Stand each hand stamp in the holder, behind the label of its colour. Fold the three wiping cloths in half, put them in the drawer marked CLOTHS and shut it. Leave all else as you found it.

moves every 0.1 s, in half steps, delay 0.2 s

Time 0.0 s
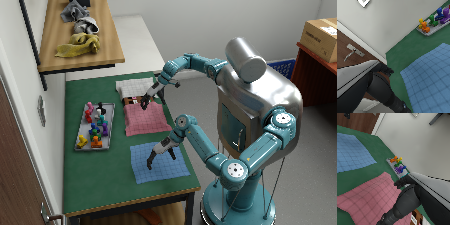C537 R481749593500600500409500459096t515488623i521606624m504606625e533721667 L493749490500600500591500540096t515512623i521394624m504394625e559716442

hold
B503502494
B511505479
B521509461
B527511451
B527511451
B521509461
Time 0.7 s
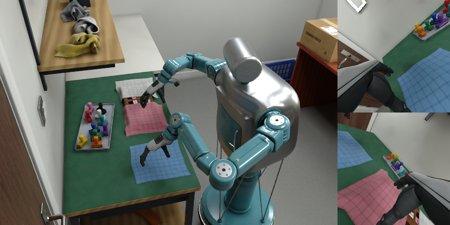C537 R480749599500600500406500467096t515488623i521606624m504606625e537721667 L484749495500600500594500533096t515512623i521394624m504394625e548716442

B511505479
hold
hold
hold
hold
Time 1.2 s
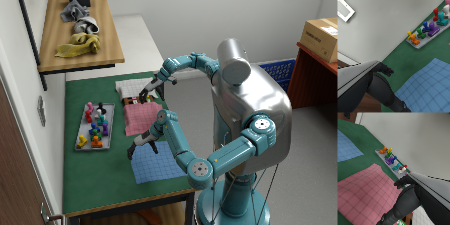C537 R478749605500600500403500476096t515488623i521606624m504606625e543721668 L473749502500600500597500524096t515512623i521394624m504394625e528716443

hold
hold
R500500498
R500502494 L500502500
R499504482500498500500 L504504498500502500500
R498506470e474460502 L506508496
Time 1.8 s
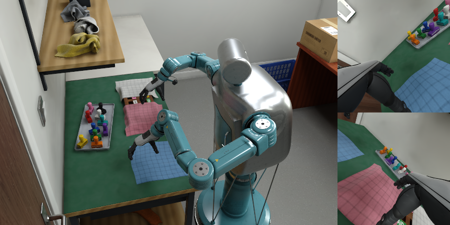C537 R479749605500600500403500476096t515488623i521606624m504606625e543720668 L473749502500600500597500524096t515512623i521394624m504394625e529716443

R495508462500496500500e466470496 L506510494500504500500
R495510458e461520481 L508510493500504500500
R497512454500496500500e458552471 L508510493500504500500
R496516442498494500500 L509514491500504500500
R493518428500494500500 L513518489500506500500
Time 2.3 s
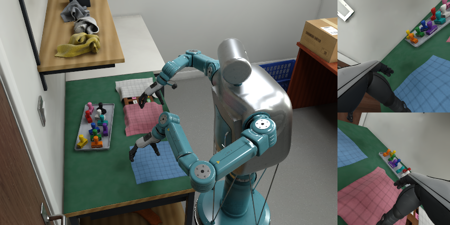C537 R478751596500600500403500474096t515488623i521606624m504606625e536717667 L474751501500600500598500521096t515512623i521394624m504394625e531717441

R492518416500492500500 L513520487500508500500
R494518414500492500500 L513520485500508500500
R494520416500492500500 L515520487500508500500
R494520416500492500500 L515520489500506500500
R494520416500492500500 L513520489500506500500
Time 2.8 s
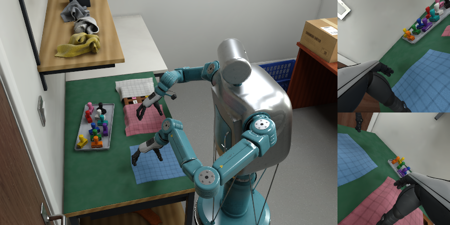C537 R476756576500600500405500468096t515488623i521606624m504606625e521735651 L478756497500600500599500515096t515512623i521394624m504394625e534720437

R494520416500492500500 L513520487500506500500
R494520416498492500500 L515520487500508500500
R494520416498492502500e469510434 L515520487500508500500
R494520418500494502500e468496442 L513520487500508500500
R492518424500494500500e472496444 L513518489500506500500
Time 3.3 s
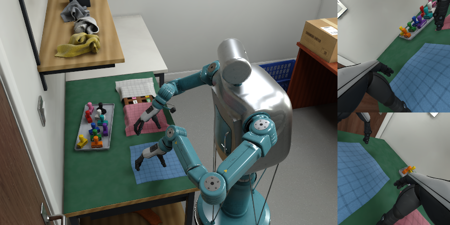C537 R475761554501600500408501461096t515488623i521606624m504606625e510744630 L482761494500600500600500509096t515512623i521394624m504394625e540722432

R493514438498494500500 L509514489500504500500
R497512454 L508512493500504500500
R498506472498498500500 L504508496
R499504486500498500500
hold
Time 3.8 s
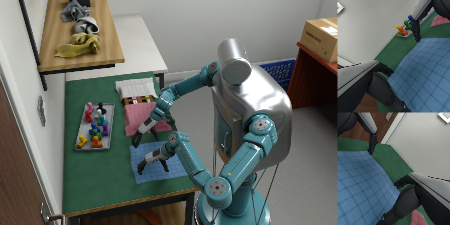C537 R473765537500600500410500457096t515488623i521606624m504606625e504744616 L484765492499600500600501504096t515512623i521394624m504394625e544724428

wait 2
R500502502 L502502500
R500504500 L502504500
R500510500 L500510500
R500516500 L500516500
R500518502 L500520500502502498500
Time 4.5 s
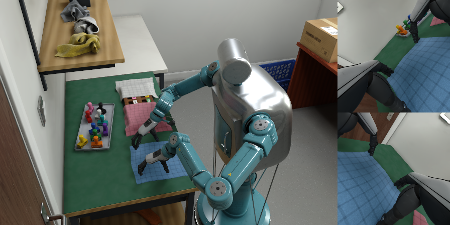C537 R473766536500600500410500456096t515488623i521606624m504606625e504744615 L485766491500600500600500504096t515512623i521394624m504394625e545724428

R502518500 L500520502
R502510500 L500516500
R500502500 L500510500
L500506500
R500500500 L500504500
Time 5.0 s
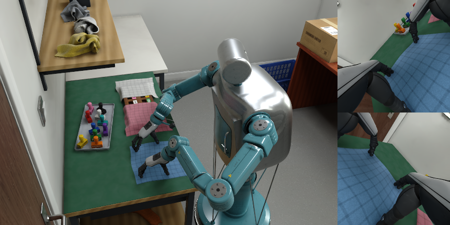C537 R473770537500600500410500456096t515488623i521606624m504606625e506745616 L485770492501600500600499503096t515512623i521394624m504394625e546726428

R500502500 L500504500
R500504500 L500506500
R500504500
R500504500
R500504500
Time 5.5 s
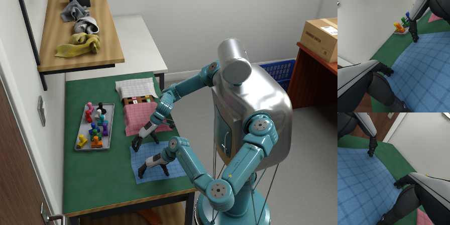C537 R473770537500600500410500456096t515488623i521606624m504606625e506745616 L484771492500600500600500503096t515512623i521394624m504394625e546727428

R500504500
R498504500 Lm500499500
R498504500
hold
hold
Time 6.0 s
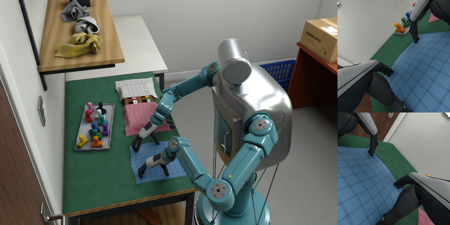C537 R473771537500600500410500456096t515488623i521606624m504606625e506746616 L484771492499600500600501503096t515512623i521394624m504394625e546727428

hold
R500502500 Lm501499501
hold
R500502500 Lm501498501
R500504500 L500506500
hold
L500506500m500498500
R496504498 L496506498m500498499
R492504497 L492506497
